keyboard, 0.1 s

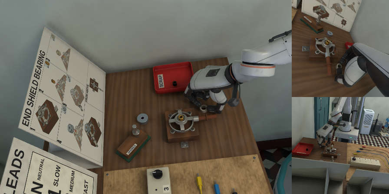R 85 828 625, -3 100 1, -84 -3 54, 7, tips 24 45 155, 25 85 157, 9 62 99, -14 57 89, -30 57 80. Base. Camera 835, -11 76 64, 99 14 0

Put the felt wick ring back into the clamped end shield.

> a1 r7 x7 middle 0 0 -1 ring 0 1 -1 little 0 0 -2
